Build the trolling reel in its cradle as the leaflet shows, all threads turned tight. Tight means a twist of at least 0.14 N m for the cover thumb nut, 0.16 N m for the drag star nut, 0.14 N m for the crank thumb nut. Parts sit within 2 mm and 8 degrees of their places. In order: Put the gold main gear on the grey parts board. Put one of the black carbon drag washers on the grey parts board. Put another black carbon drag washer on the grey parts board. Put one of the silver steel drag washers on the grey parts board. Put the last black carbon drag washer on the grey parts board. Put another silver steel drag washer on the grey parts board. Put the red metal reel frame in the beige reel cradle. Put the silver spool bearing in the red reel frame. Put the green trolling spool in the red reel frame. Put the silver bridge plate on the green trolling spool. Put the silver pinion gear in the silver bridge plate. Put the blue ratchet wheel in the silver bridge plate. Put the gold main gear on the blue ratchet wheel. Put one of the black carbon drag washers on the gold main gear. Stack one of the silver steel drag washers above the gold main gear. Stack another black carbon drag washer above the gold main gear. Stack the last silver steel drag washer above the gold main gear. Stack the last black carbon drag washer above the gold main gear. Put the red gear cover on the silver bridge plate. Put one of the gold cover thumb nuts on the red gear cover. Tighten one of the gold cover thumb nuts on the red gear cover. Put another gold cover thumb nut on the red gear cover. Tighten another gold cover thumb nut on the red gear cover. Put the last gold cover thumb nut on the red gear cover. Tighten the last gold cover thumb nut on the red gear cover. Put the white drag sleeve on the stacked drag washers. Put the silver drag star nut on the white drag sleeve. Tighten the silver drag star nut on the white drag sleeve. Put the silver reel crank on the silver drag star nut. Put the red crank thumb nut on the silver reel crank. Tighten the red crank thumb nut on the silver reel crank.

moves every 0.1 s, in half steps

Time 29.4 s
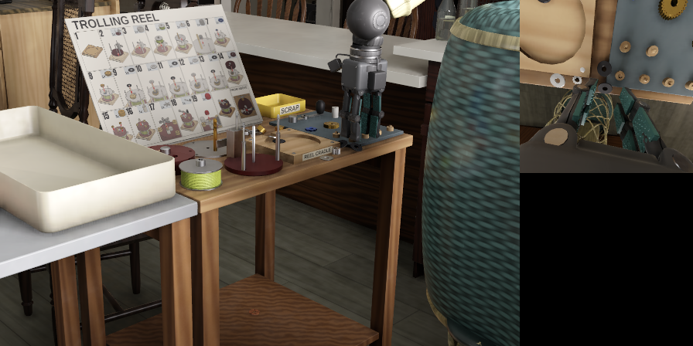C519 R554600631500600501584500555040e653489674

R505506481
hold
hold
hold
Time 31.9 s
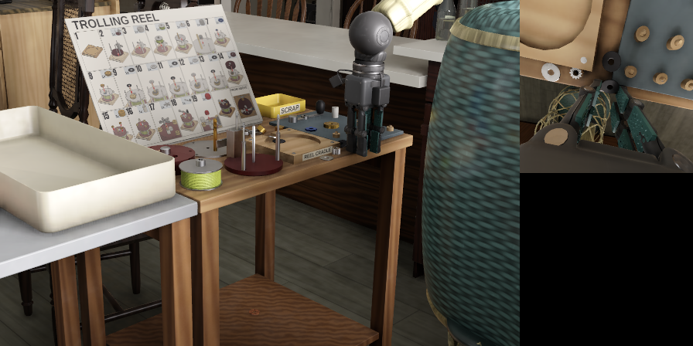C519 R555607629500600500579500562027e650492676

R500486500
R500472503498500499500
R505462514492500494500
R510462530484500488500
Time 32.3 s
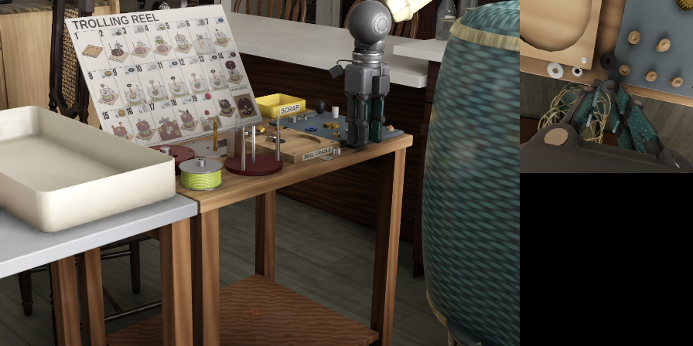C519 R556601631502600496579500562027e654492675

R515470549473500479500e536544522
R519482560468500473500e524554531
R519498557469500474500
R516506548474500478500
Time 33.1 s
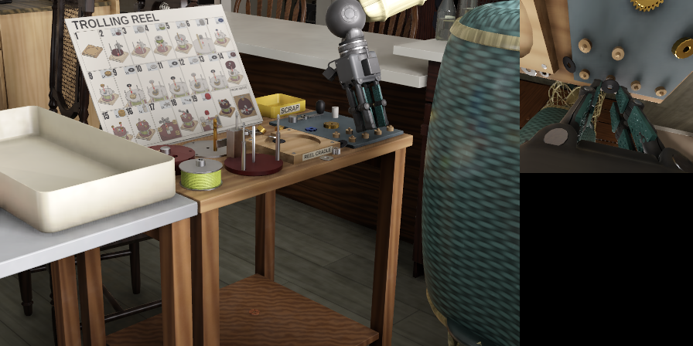C519 R561600647525591468579500561027e659505682

hold
R500498497500500500500
hold
hold
R500500500
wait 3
R498500499498500499500
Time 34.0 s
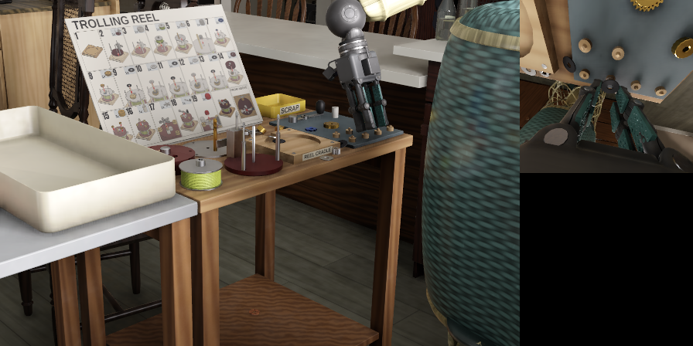C519 R561600647525591468579500561027e659505682

R498500499498500496500
R498504499498500493500
R498506499
R500508500
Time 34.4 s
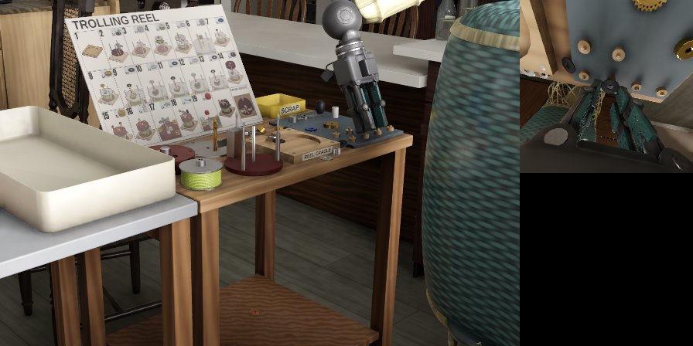C519 R561600647528590467579498561027e656504683

R501510498
R501510498
R498508499
R500508500
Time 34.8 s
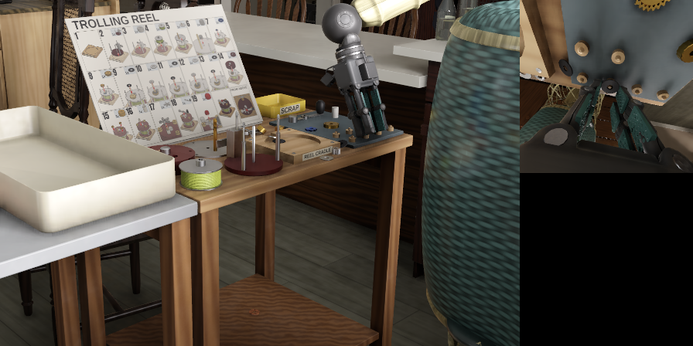C519 R561602647528590466579499561027e655505683

R500508500
R500508500
hold
R500500500
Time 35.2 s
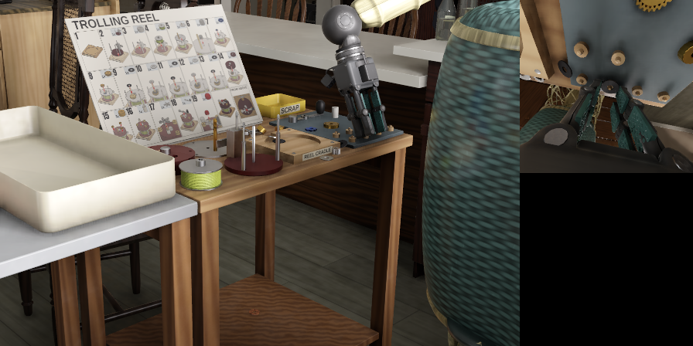C519 R561603647528590467579499561027e655505683

hold
hold
hold
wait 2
R500498497500500500510
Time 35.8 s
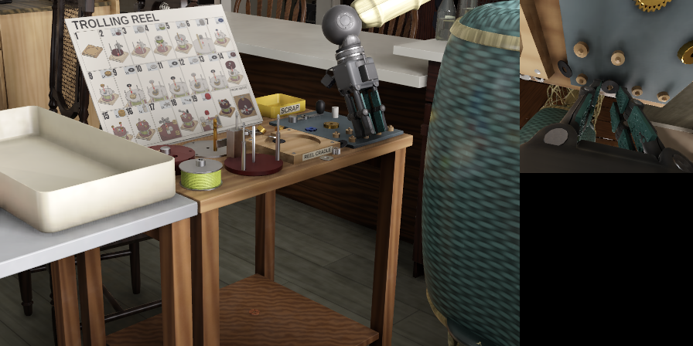C519 R561603647528590466579499561027e655505683

R500498497500500500508
R500500500
hold
hold
hold
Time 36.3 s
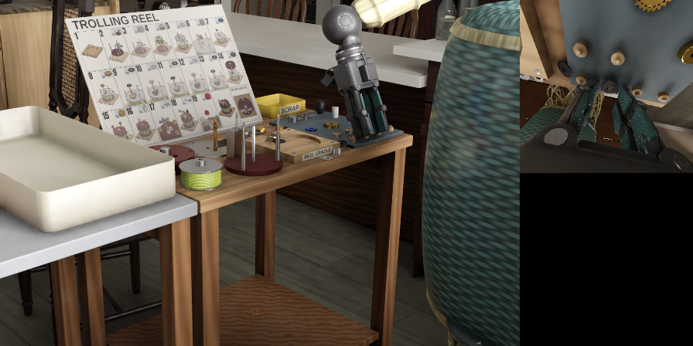C519 R561603647528590466579499561035e655505683

R498480499
R498464499500502500505
R494464495498514499500
R487476490496530499500e515498497
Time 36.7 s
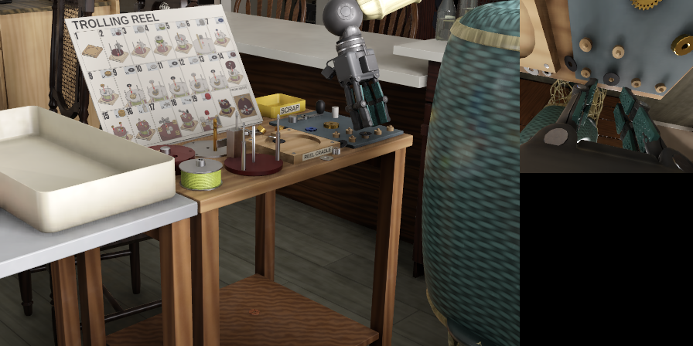C519 R561597646526590465581499558040e657503682

R480486487494548498500e521506499
R477490485492560497500e527508498
R474494485490564497500
R472496484490562500500
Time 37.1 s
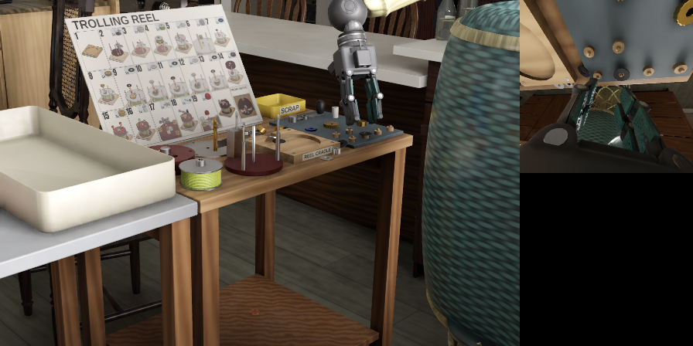C519 R556595643512587452598499521040e662503681

R472500484490562500500e540510498
R474502485490562503500
R474504485490562503500
R475506486492562504500e541504489
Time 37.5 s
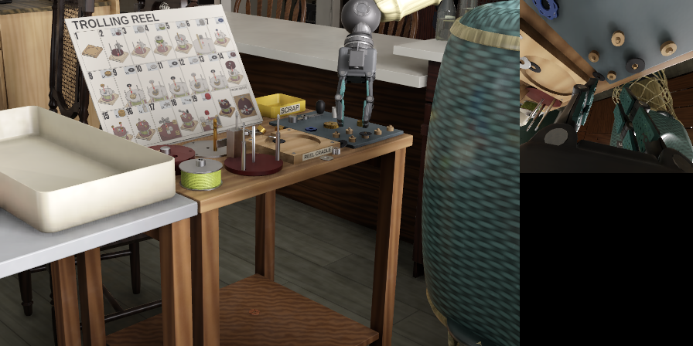C519 R550596640487584447597499476040e670505680

R474508485492560504500e538502489
R475508486492558507500
R478510489495552506500
R483510489496542505500
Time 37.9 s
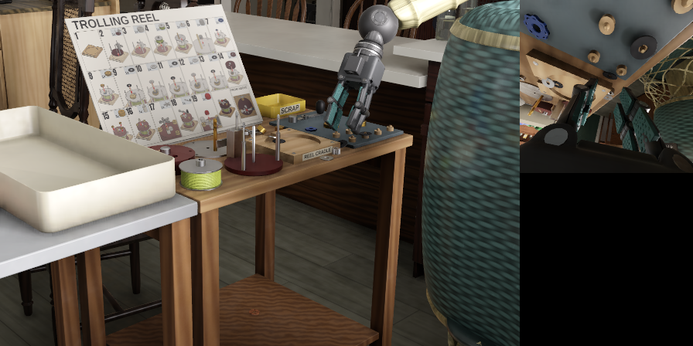C519 R545598638463580453578499438040e676502676

R488508493498528503500
R492506497498518503500e505490494
Re504500498
hold
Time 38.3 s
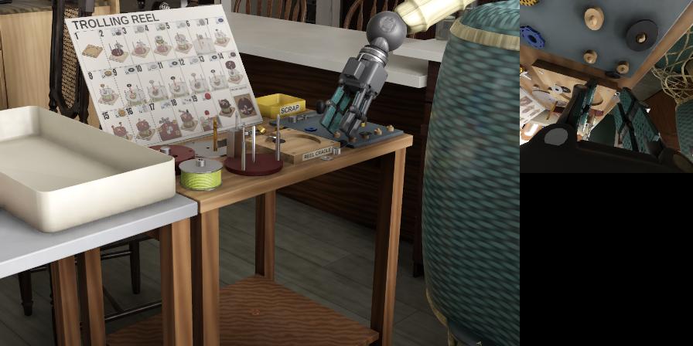C519 R543599637455579458568500427040e676500674

hold
hold
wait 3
R498502499500502500500
R498506499
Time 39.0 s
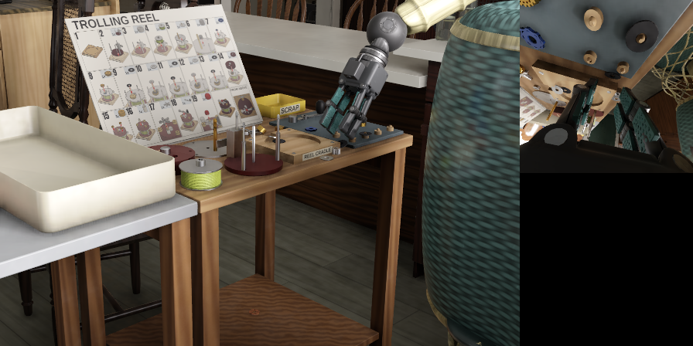C519 R543599637455579458568500426040e676499674

R500508500
R500510500
R501510498
R501510498
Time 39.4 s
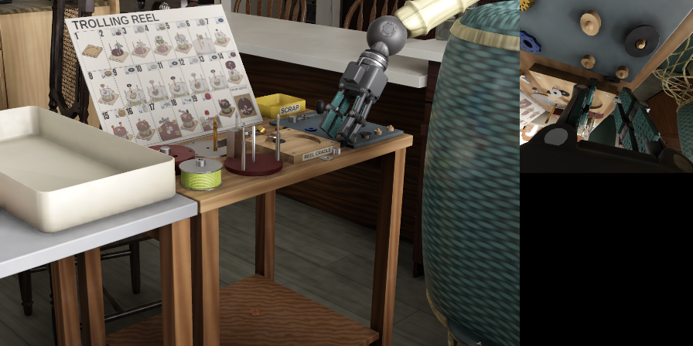C519 R543602637455579458568500426040e675500675

R501510498
R500510500
R498508499
hold
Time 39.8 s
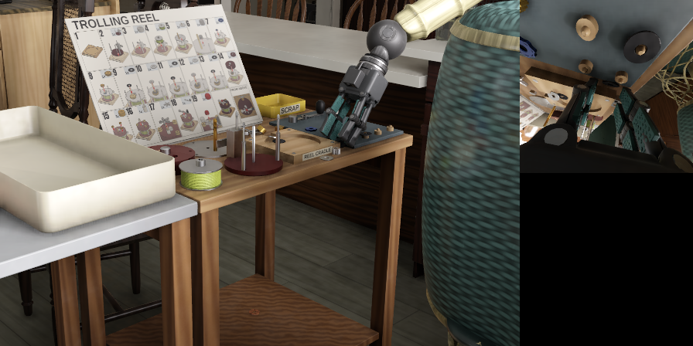C519 R543604637455579458568500426040e674500675

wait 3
R500500500
R500502500
hold
hold
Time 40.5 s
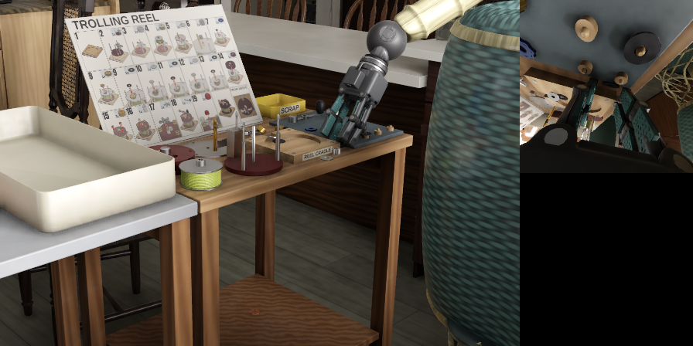C519 R543604637455579458568500426040e674500675

R498500499502500501483
hold
R501500498
hold
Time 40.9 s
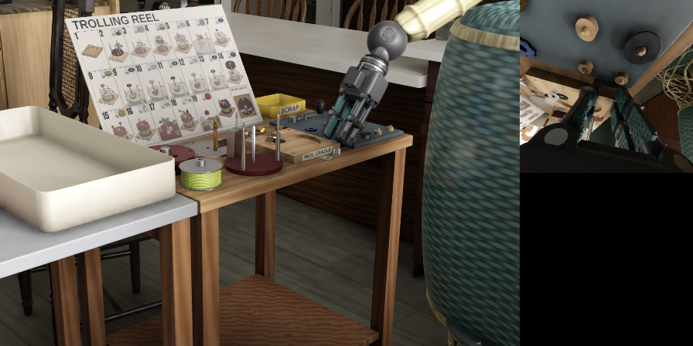C519 R543604637454579458568501426027e674500675

hold
hold
R500486500e508504499
R500474500498498499500e516508499
R500470507494490505500
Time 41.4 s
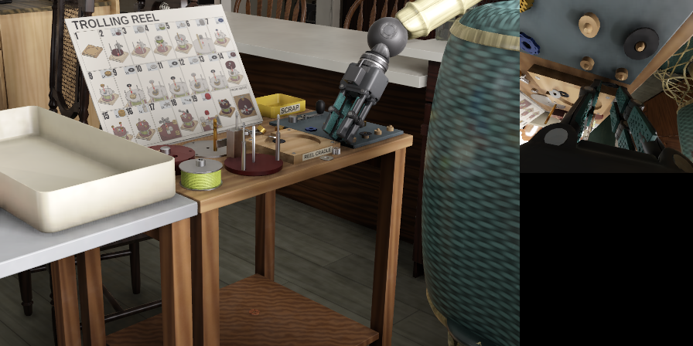C519 R543601637455579458568500427026e676500675

R498472516489480512500
R500480530481470515500
R500488536475462519500
R499496537473460519500e492584537
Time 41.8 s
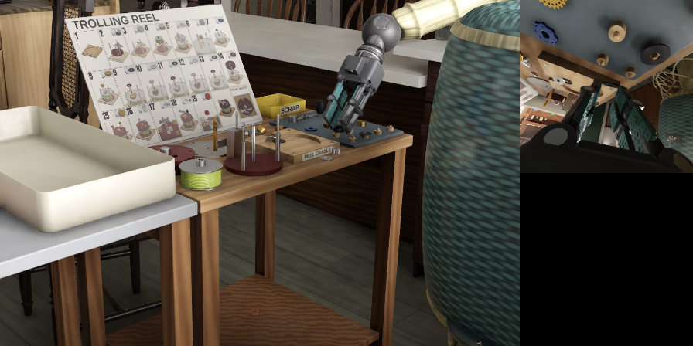C519 R543597642458568440582500442026e682520682

R499498537471460518500e469550531
R500502530472466514500
R499506524477472510500
R499506517485480506500
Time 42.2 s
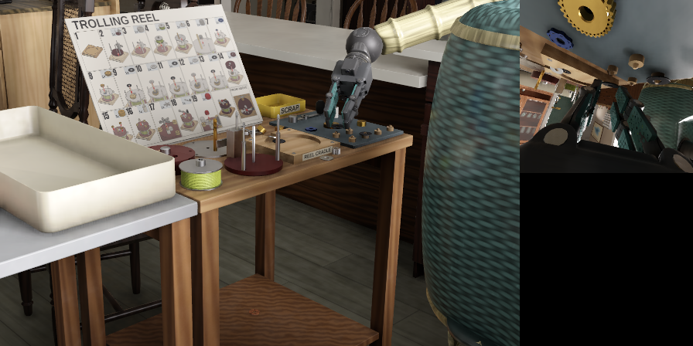C519 R544597649469550419593500464026e675529688

R498504509490488503500
R499502502
R500502500500498500500
hold
